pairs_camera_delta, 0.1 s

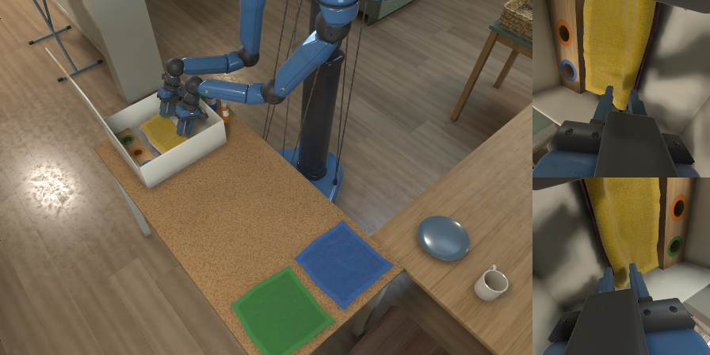R -441 -284 1854, -31 75 58, -72 22 -66, 30. L -352 -195 1785, -31 75 58, 72 -21 66, 30. Base. Camera 1408, -2 -59 -81

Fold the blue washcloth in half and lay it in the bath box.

R: position x=+13 y=-23 z=-15 rotation rx=+1.3 ry=+1.2 rz=-0.9 | L: position x=+12 y=-24 z=-15 rotation rx=+1.3 ry=+1.2 rz=-0.9 | base forward=+0 left=+0 turn_left=+0.0
